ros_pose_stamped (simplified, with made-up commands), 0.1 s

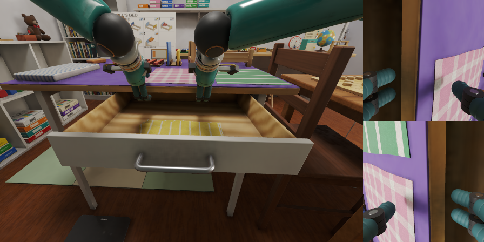R 689 -38 779, 79 0 -62, -62 -1 -79, 61, tips 0 -40 146, 12 38 147, -12 39 146. L 690 152 778, 79 2 -62, 62 1 79, 61, tips 0 40 145, 12 -39 147, -12 -39 147. Base. Head 3 29. Camera 184 5 918, 88 4 -48, 5 -100 0
right_pose: {position: {x: 0.6887, y: -0.0382, z: 0.7786}, orientation: {x: -0.640, y: 0.631, z: -0.312, w: 0.308}}
right_gripper: {position: 0.0610}
right_thumb: {thumb_x: 0.0000, thumb_y: -0.0396, thumb_z: 0.1456}
right_index: {index_x: 0.0115, index_y: 0.0383, index_z: 0.1469}
right_middle: {middle_x: -0.0115, middle_y: 0.0386, middle_z: 0.1465}
left_pose: {position: {x: 0.6904, y: 0.1521, z: 0.7778}, orientation: {x: 0.631, y: 0.641, z: 0.313, w: 0.306}}
left_gripper: {position: 0.0613}
left_thumb: {thumb_x: 0.0000, thumb_y: 0.0398, thumb_z: 0.1453}
left_index: {index_x: 0.0115, index_y: -0.0385, index_z: 0.1466}
left_middle: {middle_x: -0.0115, middle_y: -0.0387, middle_z: 0.1466}
base: {forward: 0.0000, left: 0.0000, turn_left: 0.000}
head: {pan: 0.050, tilt: 0.500}

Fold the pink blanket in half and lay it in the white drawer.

right_pose: {position: {x: 0.6937, y: -0.0380, z: 0.7757}, orientation: {x: -0.640, y: 0.631, z: -0.312, w: 0.309}}
right_gripper: {position: 0.0615}
right_thumb: {thumb_x: 0.0000, thumb_y: -0.0399, thumb_z: 0.1456}
right_index: {index_x: 0.0115, index_y: 0.0386, index_z: 0.1469}
right_middle: {middle_x: -0.0115, middle_y: 0.0389, middle_z: 0.1465}
left_pose: {position: {x: 0.6954, y: 0.1522, z: 0.7753}, orientation: {x: 0.631, y: 0.640, z: 0.310, w: 0.309}}
left_gripper: {position: 0.0616}
left_thumb: {thumb_x: 0.0000, thumb_y: 0.0400, thumb_z: 0.1453}
left_index: {index_x: 0.0115, index_y: -0.0388, index_z: 0.1466}
base: {forward: 0.0000, left: -0.0001, turn_left: 0.000}
head: {pan: 0.050, tilt: 0.498}
